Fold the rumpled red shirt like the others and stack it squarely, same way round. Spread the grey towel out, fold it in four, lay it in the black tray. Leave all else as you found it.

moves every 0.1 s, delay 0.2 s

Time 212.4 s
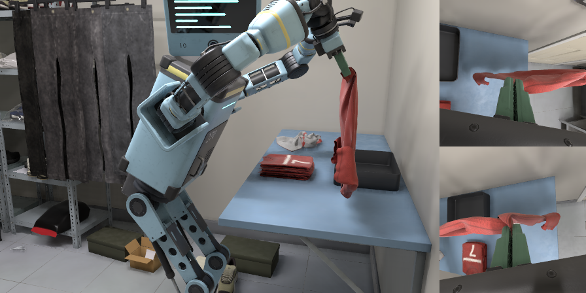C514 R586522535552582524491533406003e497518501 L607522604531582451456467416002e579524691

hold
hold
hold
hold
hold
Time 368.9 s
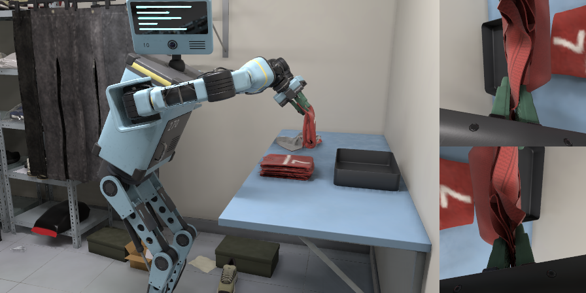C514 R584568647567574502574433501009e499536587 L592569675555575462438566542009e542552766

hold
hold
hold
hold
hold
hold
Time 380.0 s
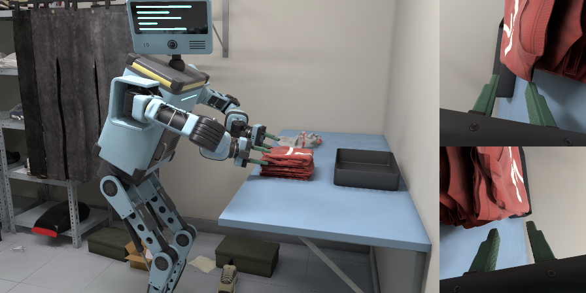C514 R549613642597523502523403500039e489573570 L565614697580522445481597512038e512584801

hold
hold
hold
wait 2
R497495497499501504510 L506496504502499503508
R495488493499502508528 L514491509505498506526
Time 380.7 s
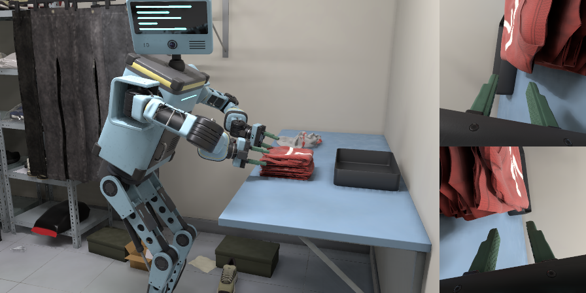C514 R547613641597523502523403500039e488573568 L565614699580522445481597512041e511583803

R492481491500503512500e498474491 L521486514507498510500
R490478490500504514524e498469491 L524484517509497513521
R492479491500505514500 L521483518508495512500
R495482494501506513503 L516485517506494511504
R498486497502507512500 L511488516504492511500
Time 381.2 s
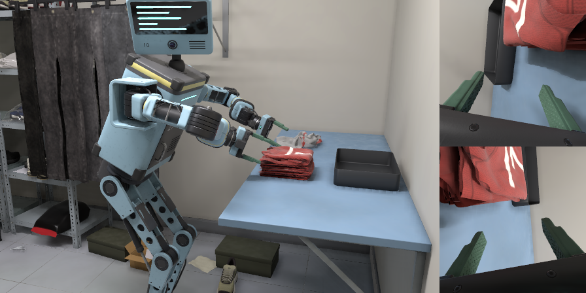C514 R543603636590543497543410499081e486560564 L575607706577543453464590523081e513571805

R499488500503508511503 L509488515503490510503
R500488501504510509500 L507489513502489509500
R501489502504511508504 L506490512501487509503
R501490503504513508500 L506491513501486509500
R501490504505513508503e512492517 L505491513500485508503
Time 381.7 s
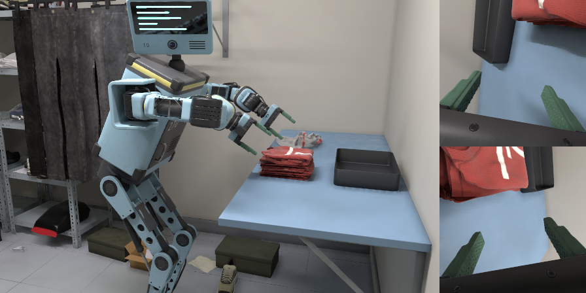C514 R542596636579560486558420485091e490554568 L580600714575559470444581518090e516566804

R502491505505514507500e511493517 L505491511499484507500e513493490
R502492505505514506503e511495517 L504491511499483507503e513494489
R501492506505514506500e510489517 L504491511498483507500
R501492506506515505503e509483518 L503493510498483507503
R502492507506515505500e508481519 L503492510498482506500
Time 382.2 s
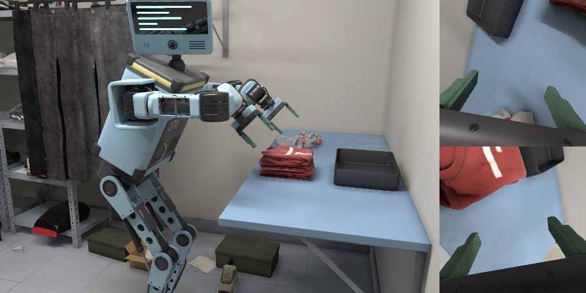C514 R543592639565572474562431462097e496550577 L583595721571570492430571497096e522564799

R502494507505514505503e506481516 L503493510497482506503
R502493507505514504500e505481516 L503492509497483505500
R502494507505514504503e504482515 L502493509497484505503
R502494507505513504500e503482515 L502493510497484504500
R502493508505512503503e502481513 L502492510497485503504
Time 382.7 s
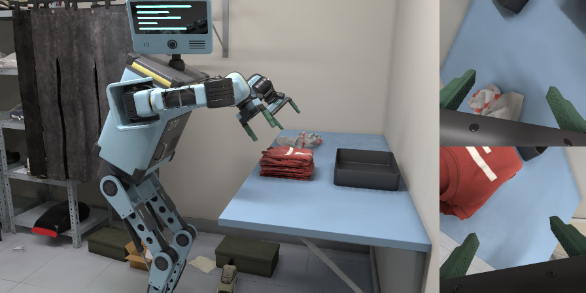C514 R544588643549580466554441440106e500540587 L584591726563577510428563470105e527562793

R501494508505511503500e500482513 L501492509498486503500e503496497
R501495507505510503500e499483511 L501492509498487503500e506498492
R501495507505509502500e500490509 L502494510498487503500
R501494506505508502500 L502492511497488502500
R500493507505508502500 L501490510497488502500
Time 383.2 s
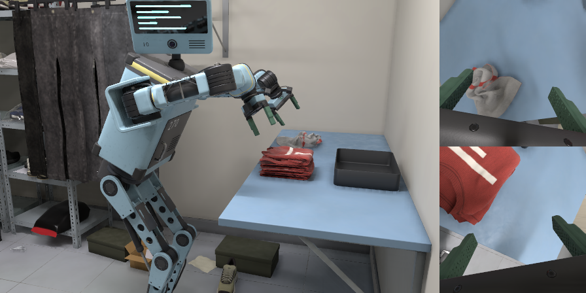C514 R544585647537586464542450424109e500531594 L585587731554581522436557449109e530561790

R500495507505508503500 L501492510497488502500e501492499
R500495506505507503500 L501492509497488502500e500487501
R500495506505507502500e500494506 L500492510497487502500e500486501
R500495507504507502500e499490507 L500493510496487502500e500487501
R499494508504507502500e499491507 L500493510495487502500e498487503
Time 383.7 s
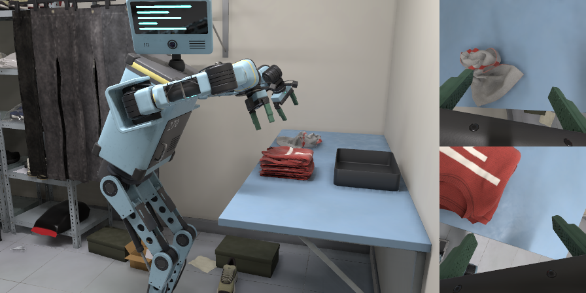C514 R544581651528590468533460415109e501530597 L586583737545585529448551432109e531556789

R499494508505508502500e500495505 L499492511495487502500e499487501
R500495507505508502500 L499492510495486503500e498488502
R499495507505507502500 L499493510495486503500e498486501
R499495507505506502500 L499493510495485502500e498487501
R499495508505507502500 L498493510494485502500e497487502
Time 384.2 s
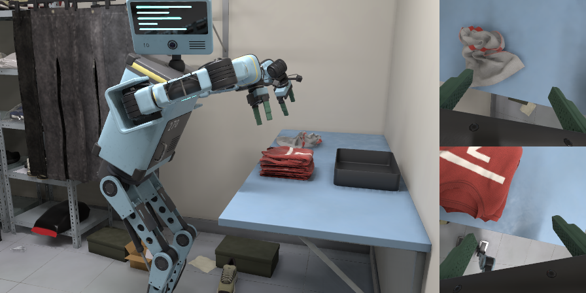C514 R544578655520594473522468408109e501528600 L585579742533589531465542416109e530549790

R498497508505507502500 L497494510494485502500e496489504
R498495508505506501500 L498492509493485502500e497490503
R498496507505506502500e500500501 L498494509493484502500e496490503
R499495508505507502500e501500503 L498493509493484501500e494489503
R499497508505507501500 L497493509493484501500e494491505
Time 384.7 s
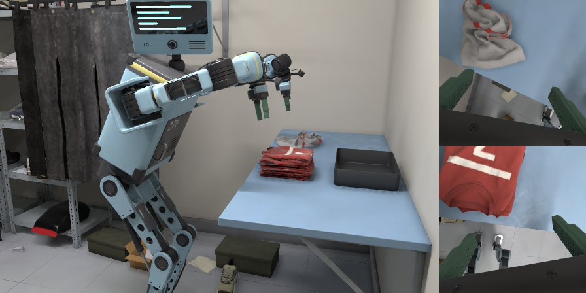C514 R543576659514597480511478403109e501528602 L584575748521594528491530405109e527543792

R498497508505506501500 L497493509493485502500e494490504
R498496508505506501500 L497494509493485501500
R498497508505506500500 L497494509493484501500
R498495508506506500500 L497492509492484501500
R498497508506506500500 L497494509492484500500
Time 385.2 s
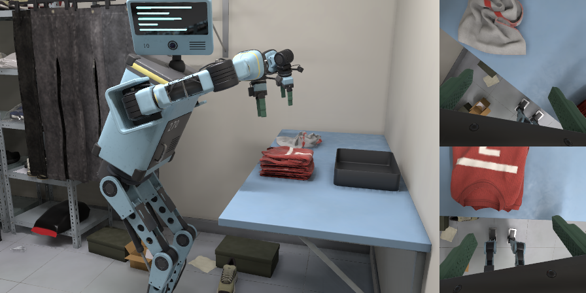C514 R542574664510599487499487401109e502528603 L583571753512597520520517404109e524539794

R498498508505505500500 L497495509492484500500
R497498508505505500500 L496494509492484500500
R497498508505505500500 L497494509493485500500
R498498506504505499500 L498495507494488500500
R499499504503503499500 L498497505496492500500
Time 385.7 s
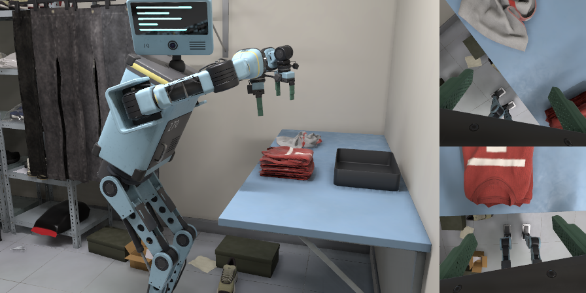C514 R541572668509599496488497401109e502529602 L581568758507599508548503412109e521541798

R500499502 L499499503498496500500
R500500501
L500500500
hold
R501500500
R504501499500501499500 L500501503500504500500
R509501498499501498500 L499503508500508501500
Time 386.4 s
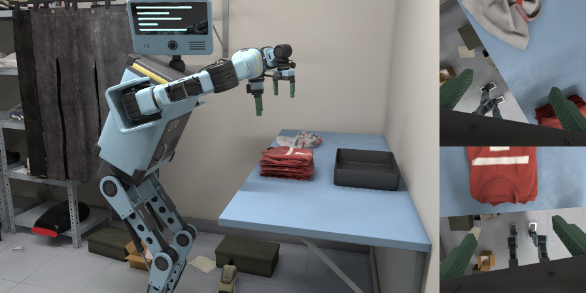C514 R540572669510599499486500401109e502529602 L580567759507600504555500416109e520541800

R515502497499501497500 L499505512500513501500
R519503496499501497500e500498503 L499506516500517501500
R520504495499502496500 L498507517500518502500
R519504496499502496500 L498508516500518502500
R519506496499501496500 L499509516500518502500
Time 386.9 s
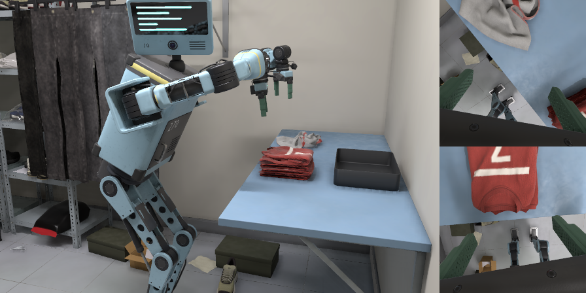C514 R548573668515599497484500401109e502529603 L580569765506600503535501406109e516543803

R519505496500501496500 L500509516500518501500
R518505496500501496500 L499510517500517501500
R517506496499501496500 L499509516500517502500
R517506496499502496500 L499509516500517502500
R517506496499502496500 L499511515500517501500
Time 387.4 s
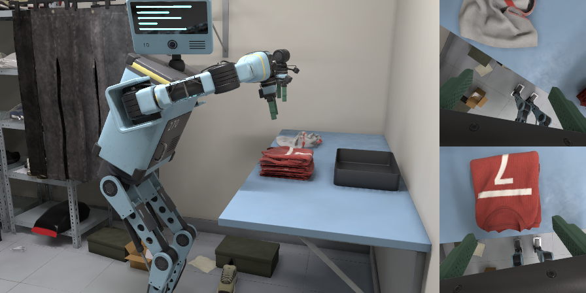C514 R558576665522598496481500402109e503532605 L579574774503600501502501400109e513546807

R516507496499501497500 L500511516500517501500
R516507496499501497497 L500511516500517501500
R515508497500501496500 L500511515500517501500
R515508497500501496500 L500512515500517501500
R514508496499501497500 L500512514501516500500
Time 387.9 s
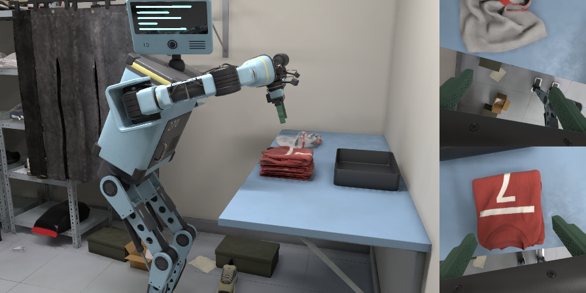C514 R567580663527596493478499402106e504534607 L579580782501600500469500405109e510549809

R513508497499501497500 L501512514501516500500
R513508498499501497500e501502504 L501512514500516500500
R513509497499501497500e501501504 L501513514500516500496
R512509498500501497500 L501513514500516500500e495501504
R511509497500501497497 L501513514500516500496e495501504
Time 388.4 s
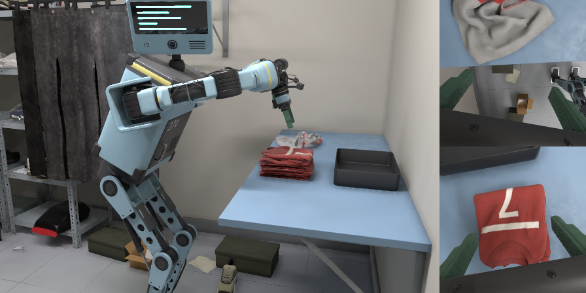C514 R575584662533594492476500403106e505537609 L579587790500600500441500419109e507551811

R511510497499501497500 L501514514500516500500e495502504
R511512497499501498500 L501516514500516500496e496504502
R511511498500501497500 L502515513500516500500e497503502
R511513498500501497500 L502516513501517500496e497502502
R510514498499501498500 L502517512500517499500
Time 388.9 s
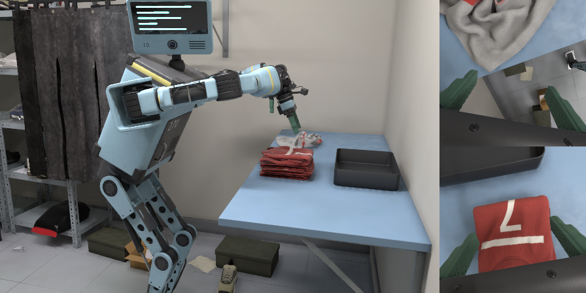C514 R581590660537592490474500403103e506540611 L580595798500600499419500441097e505552812

R510513498499501498500 L501517512500517500496
R509514498499500497500 L501518514500517500500
R509515498499500497500 L502518513500518500496
R509515499500501498500 L502519512500518500500
R508516499500501498497 L502519511500518500497
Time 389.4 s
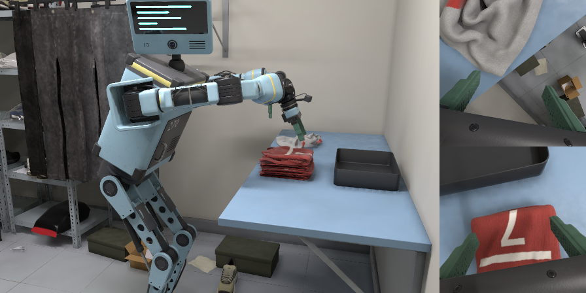C514 R586598659541590488473500404103e507545614 L581604805500600499405500470085e504554813

R508516498499501498500 L502520512501518499500
R507516498499501498500 L503519511501518499500
R505513499 L502516510500515500500
R504509499500500499500 L501511507500511500500
L501506503
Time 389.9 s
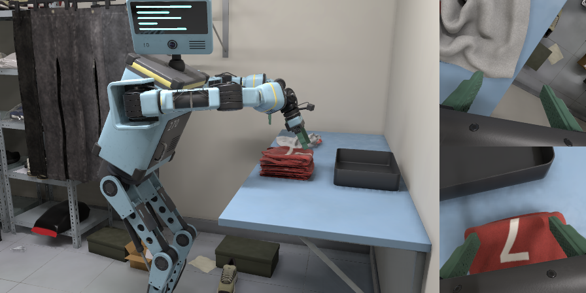C514 R591606658544589486471500404100e508551616 L582614811500600500400500504082e505556812

R500501500 L500502501500501500497
hold
hold
hold
hold
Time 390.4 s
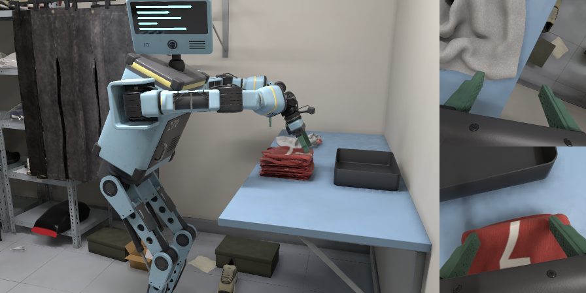C514 R591608658545589486471500404100e508551617 L582617813500600500401500511079e505556812

R500501500
R500502500
R501504500
R501505500
R500506500
R500506499
R501506499
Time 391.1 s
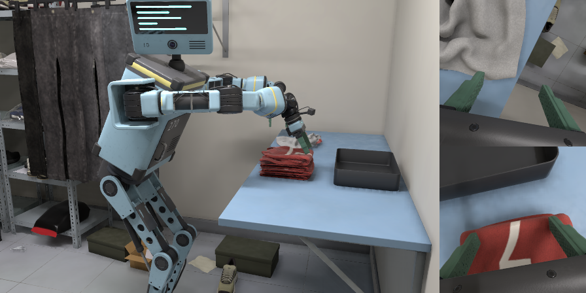C514 R592610658544589486471500404100e508552617 L582617813500600500401500511079e505556812

R501506500
R500506500
R500505500500500499500
R500505500
R501506499
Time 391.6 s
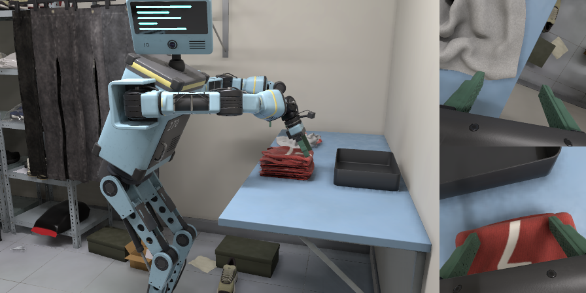C514 R592613658545588486471500404100e508555617 L582617813500600500401500511079e505556812

R501506499
R500506500500499500500
R500506500
R501506500
R501506500
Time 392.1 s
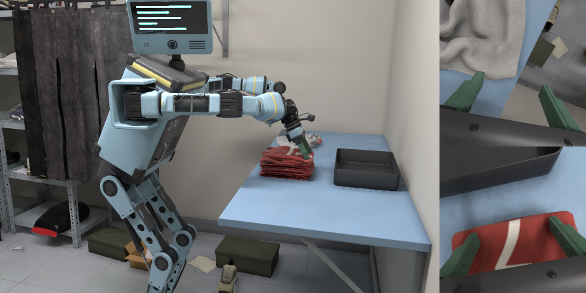C514 R592616658545588487472500404100e508556617 L582617813500600500401500511079e505556812

R500507499
R500508499
R500500500500500500500
hold
R501502499
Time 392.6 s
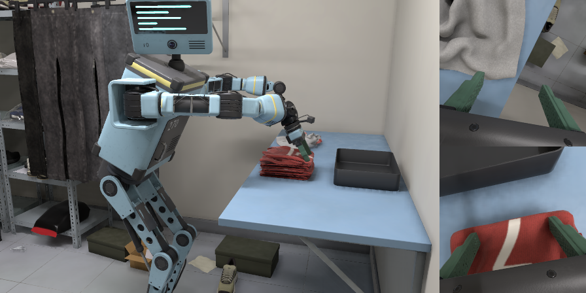C514 R592617658546588487472500404100e508557617 L582617813500600500401500511079e505556812

hold
hold
hold
R500497499
R499491499500501501500
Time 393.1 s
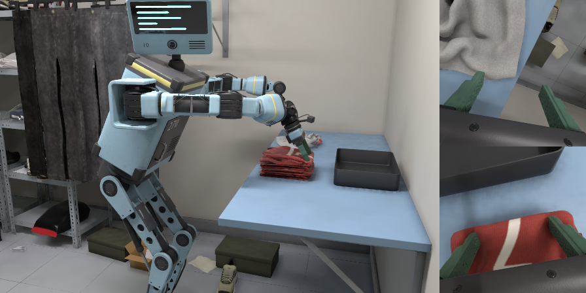C514 R592617658546588487472500404100e508557617 L582617813500600500401500511079e505556812

R500484499
R499480501500500501500
R497482501
R496485501500500502500
R492488503500500503500
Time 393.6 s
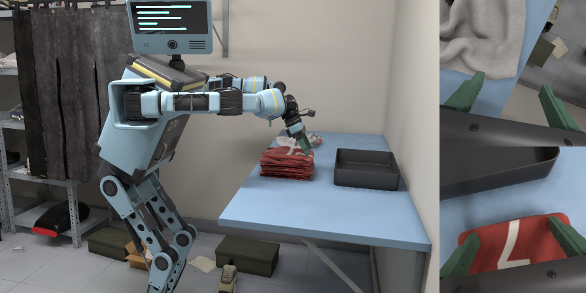C514 R591609658545588487471500404100e508553616 L582617813500600500401500511079e505556812

R486490506501500504500
R481491507501500504500
R478492508502501505500e498489492
R477494509502501506500
R477496509501500506500
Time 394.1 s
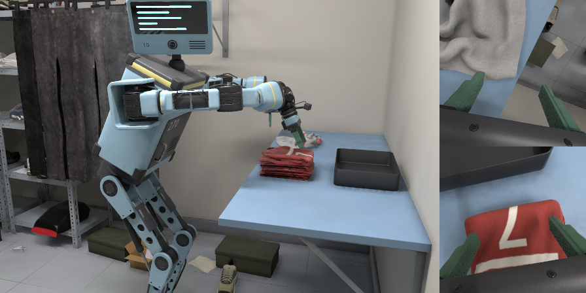C514 R583603661538592488471500404100e508549613 L582617813500600500401500511079e505556812

R478499509502500505500
R480501508502500505500
R481502507501500505500
R480504509501500505500
R480506509501500504500
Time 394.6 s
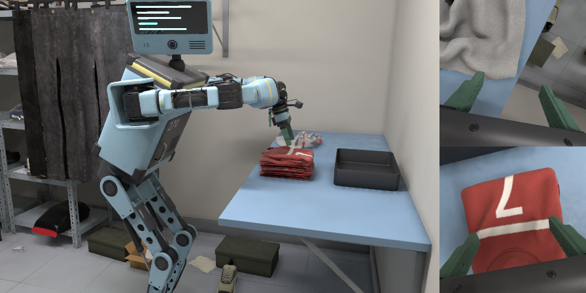C514 R571603665529595491471499404100e507547611 L582617813500600500401500511079e505556812

R482507508501500504500
R485506507501500504500e500501500
R489505505501500503500e500499500
R494503503
hold
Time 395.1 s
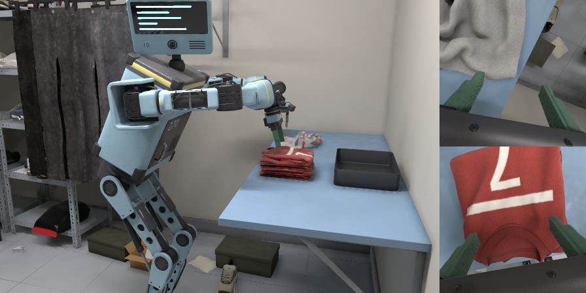C514 R562606670523597492471499404100e507548610 L582617813500600500401500511079e505556812

hold
hold
R500502500
R499504501500500500504
R499505502
R499505502501500499500
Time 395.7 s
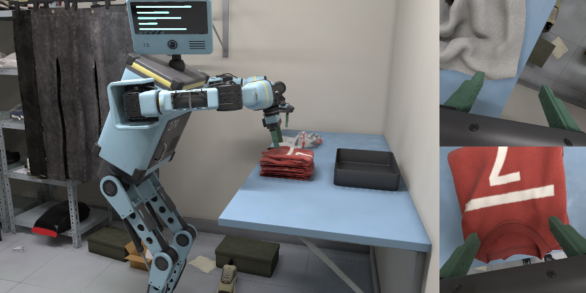C514 R562607670522597492471499404100e507549610 L582617813500600500401500511079e505556812

R499506501
R498506500
R498506501
R499505501500500500504
R499505501
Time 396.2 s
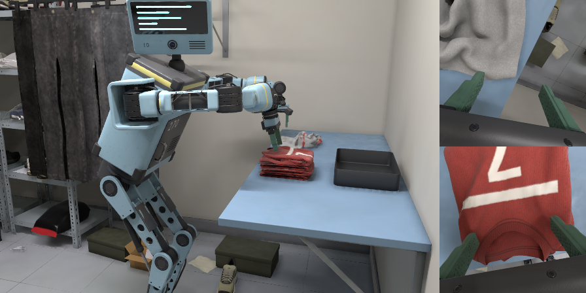C514 R561610670523597493471500404104e507550609 L582617813500600500401500511079e505556812

R499505500
R499506500
R499505499
R499505498
R498505497
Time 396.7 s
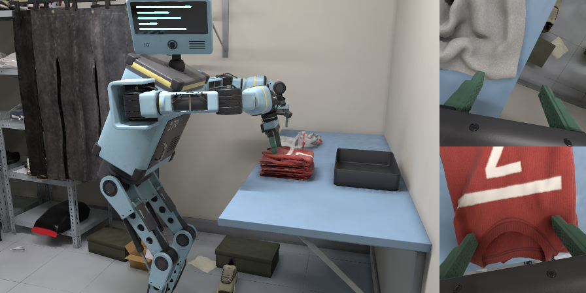C514 R560613671523597493471500404108e507552609 L582617813500600500401500511079e505556812

R498506498
R499505498
R499505498
R499505497
R499506498
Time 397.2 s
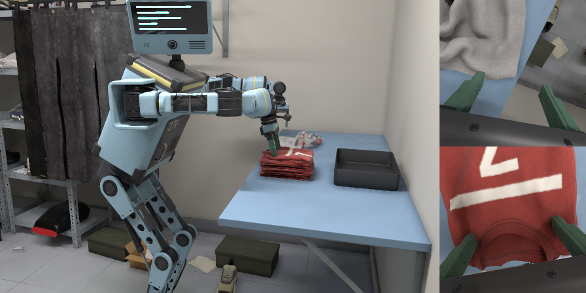C514 R560615669523597493471500404108e507554608 L582617813500600500401500511079e505556812

R499506498
R500506498
R500506498
R499508498
R500500500500500500500
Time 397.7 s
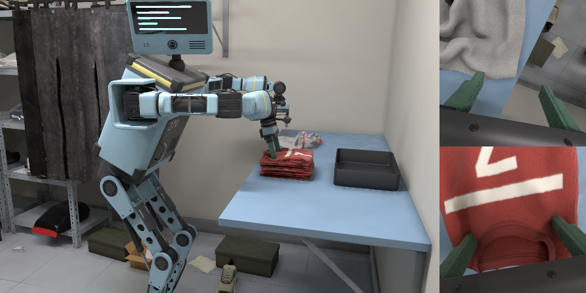C514 R560618669524597494471501404108e507555607 L582617813500600500401500511079e505556812

R500499499
hold
hold
hold
hold
R500495498499500501500 L501506501500500500491
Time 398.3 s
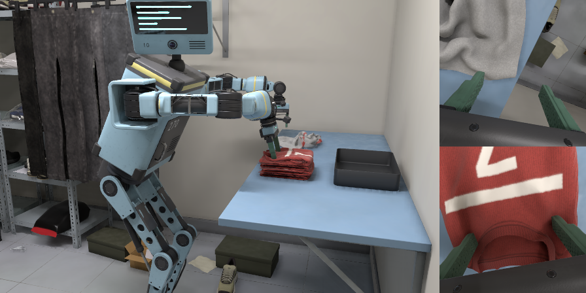C514 R559617669524597494471501404108e507555607 L582617813500600500401500511079e505556812

R499487498 L501512502500500500471
R499478500499500501500 L501517502
R499471500 L501519502500501500483
R497469500499499501500 L501518502
R495470499e498480499 L501515501
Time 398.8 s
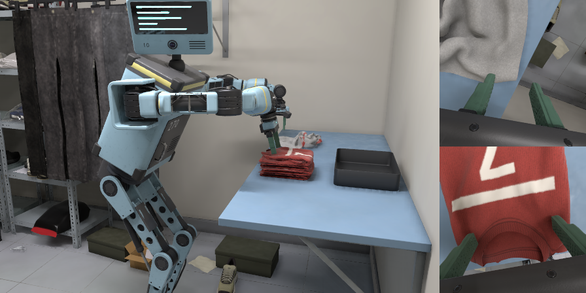C514 R559608668523597493471500404108e507551606 L583624814500600500401500512047e506557812

R492472499500498501500 L501513500
R490472498500497502500 L500513501500500500495
R488473498500496502500 L500513501
R485473497500496502500 L501511501
R482473496500495503500 L501510500
